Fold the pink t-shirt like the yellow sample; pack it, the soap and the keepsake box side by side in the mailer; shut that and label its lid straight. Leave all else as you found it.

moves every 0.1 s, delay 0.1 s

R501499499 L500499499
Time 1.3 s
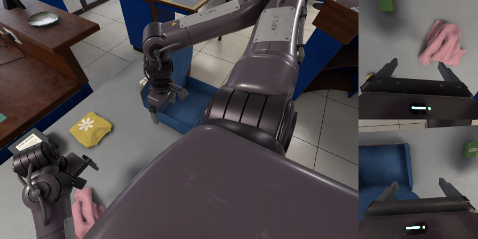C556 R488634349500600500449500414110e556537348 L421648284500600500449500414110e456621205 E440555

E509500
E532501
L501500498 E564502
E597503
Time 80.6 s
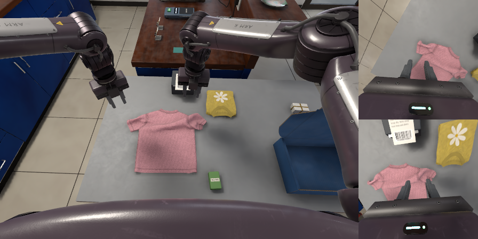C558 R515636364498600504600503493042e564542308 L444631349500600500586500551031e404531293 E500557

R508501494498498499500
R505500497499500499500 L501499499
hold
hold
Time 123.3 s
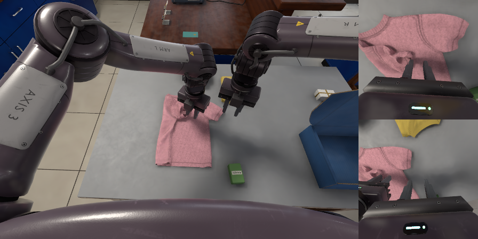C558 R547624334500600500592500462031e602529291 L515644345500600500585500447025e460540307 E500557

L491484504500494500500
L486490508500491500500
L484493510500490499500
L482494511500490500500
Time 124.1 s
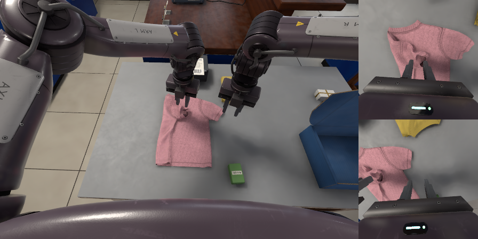C558 R547624334500600500592500462031e602529291 L504636353500600500596500472025e452536308 E500557

L482495511500490500500
L482495511500489500500
L483495510500490500500
L484495509501491500500
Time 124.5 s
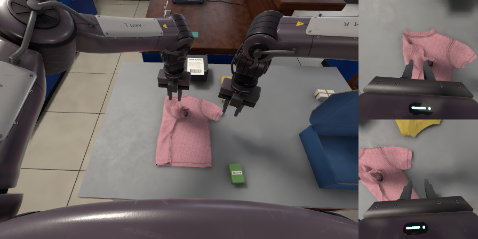C558 R548624334500600500592500462031e602529291 L497634359500600500599500487025e449537308 E500557

L486496507501492500500
L490497505500494500500
L493498504500496500500
L496498501500498500500
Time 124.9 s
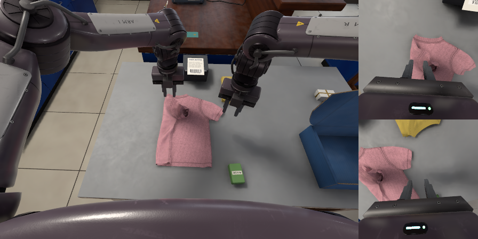C558 R548624334500600500592500462031e603529291 L492633362500600500600500497025e446537308 E500557

L498499499500499500500
hold
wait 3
L499501499500500500497
L499504500500500500492
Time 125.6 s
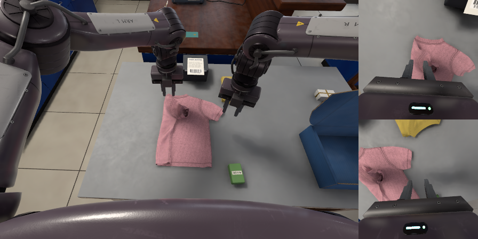C558 R548624334500600500592500462031e602529291 L492633363500600500600500500025e446537308 E500557

L499507501
L500509502500500500484
L500511503
L500512504500500500490
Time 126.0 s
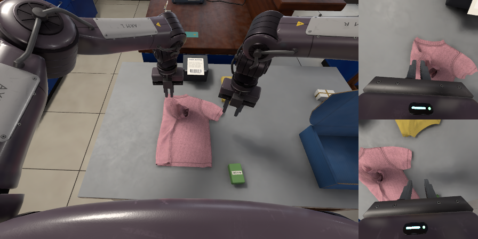C558 R548624334500600500592500462031e602529291 L492637364500600500600500500009e448539308 E500557

L499513503
L499513503
L498514502
L498513501
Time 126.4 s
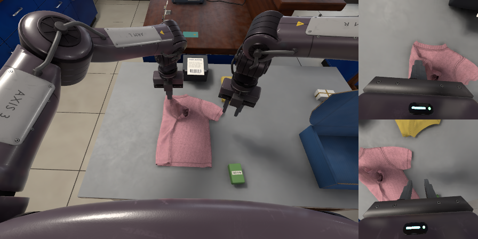C558 R548624334500600500592500462031e602529291 L492642366500600499600500500000e451544309 E500557

L496513501
L493511501
L491509500
L490506500
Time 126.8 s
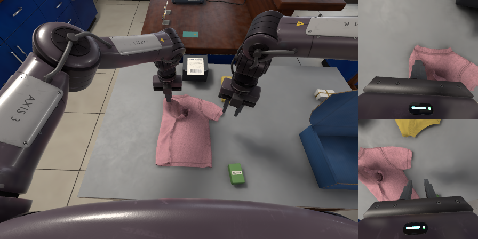C558 R548624334500600500592500462031e602529291 L490648367500600499600500500000e453548309 E500557

L492504500
L494503499
hold
hold
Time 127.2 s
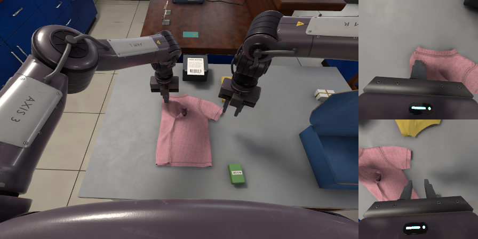C558 R548624334500600500592500462031e602529291 L488650368500600500600500500000e451549309 E500557

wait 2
L499497497
L500493496
L502490494500501500500
L504488492501502500500
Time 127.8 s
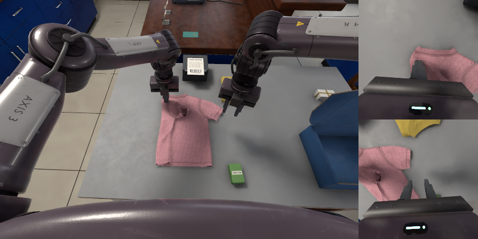C558 R548624334500600500592500462031e602529291 L488649367500600500600500500000e450548309 E500557

L506491489500504500500
L507496486500506500500
L508498485500508499500
L508498485500508499500
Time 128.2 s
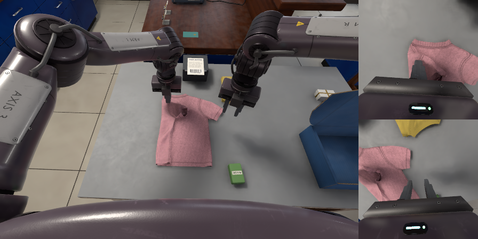C558 R548624334500600500592500462031e602529291 L491646363499600500600501494000e448545309 E500557

L508498485500508500500
L509499485500508500500
L510503487500508500500
L511506489500507500500
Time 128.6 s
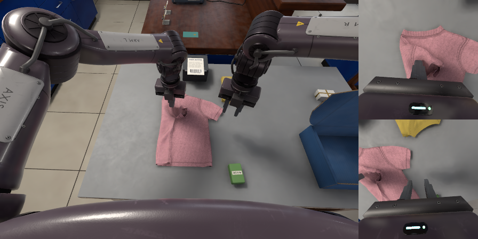C558 R548624334500600500592500462031e602529291 L495646357500600500598500481000e447543309 E500557

L513507489500507500500
L514506490500506500500
L516504490
L519502490500501500500
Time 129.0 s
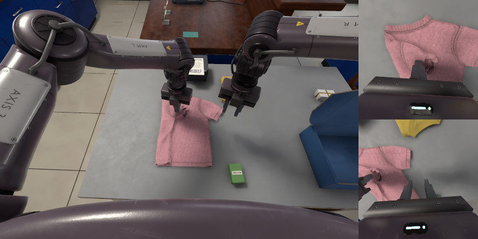C558 R548624334500600500592500462031e602529291 L501649353500600500596500471000e450544309 E500557

L520501490
L520500491
L519498492
L517495492500499500510
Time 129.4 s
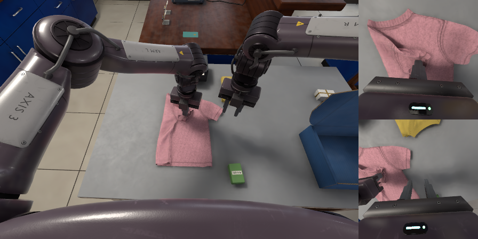C558 R548624334500600500592500462031e602529291 L510649349500600500595500470000e457545308 E500557

L510488492500498500509
L504481492500497499513
L501478492500496499500
L501479491500496500509
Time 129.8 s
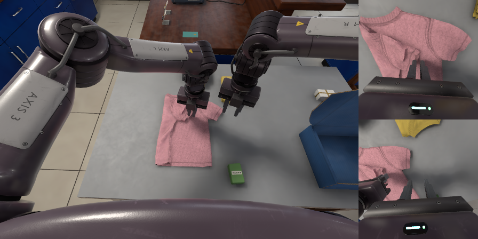C558 R547624334500600500592500462031e602529291 L515645346500600500596500473008e458543308 E500557

L502481492500496500500
L501483493500497500500
L501487495500498500500
L500491496500498500500
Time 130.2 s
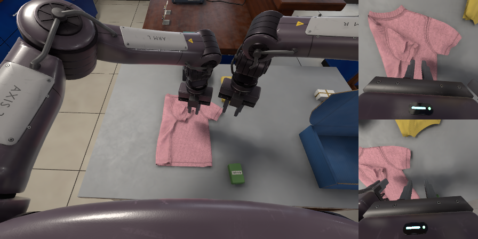C558 R547624334500600500592500462031e602529291 L516636344500600500598500478017e456539308 E500557

L499495497
L499498498500500500503
hold
hold
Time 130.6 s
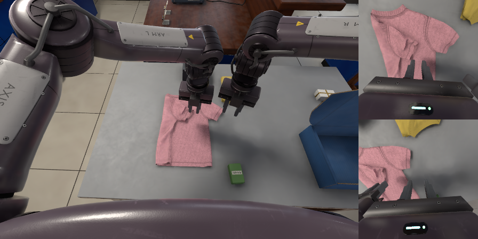C558 R547624334500600500592500462031e602529291 L516634343500600500598500480017e456537308 E500557

hold
hold
hold
R500499501 L498499490500497500500
R502500504500502500500 L496498479500494500508
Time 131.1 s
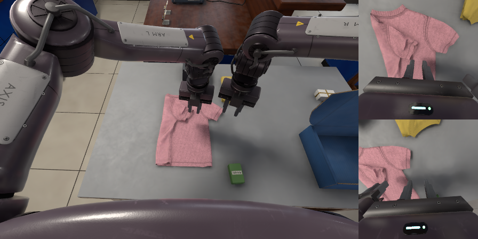C558 R547624334500600500592500462031e602529291 L516634342500600500598500480020e456537308 E500557

R503501506500503500500 L495497467500492500500
R503502508500503500500 L495497458500490500512
R502504511500504500500 L498498456500490500500e487501501
R500507513500504499500 L503499457500492500500e499494499
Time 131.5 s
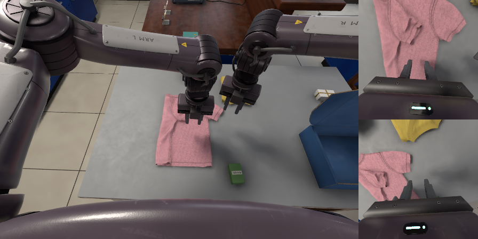C558 R549625337499600500591500458031e602530291 L515633330500600500600500491033e449537308 E500557

R497512515500505499500 L511502459500495500500e511494498
R494515517501506500500 L518504460
R492518518501505500500 L521506462
R490519517500504500500 L522508465
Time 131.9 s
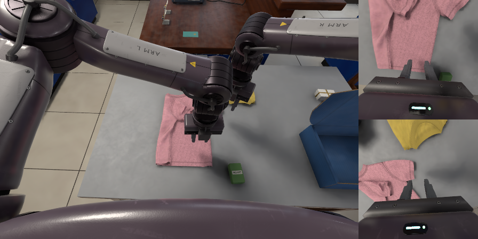C558 R548631345500600500587500451031e597533296 L521634310500600501600500500032e452536308 E500557

R490518511500503500500 L518510473
R492515506 L512510483
R495509502 L506506491
hold
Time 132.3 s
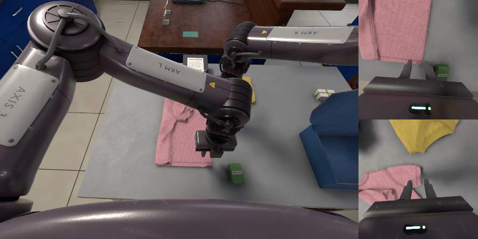C558 R544639350500600499585500448031e591538300 L528639300500600500600500499032e460540307 E500557

hold
hold
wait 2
R500499500
hold
